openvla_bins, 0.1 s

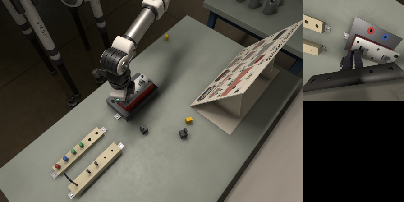R -100 -1 836, 2 50 87, 14 -86 49, 8. Base. Camera 823, -2 -50 -87

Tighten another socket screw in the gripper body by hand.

128 128 128 129 149 164 0 128 128 128
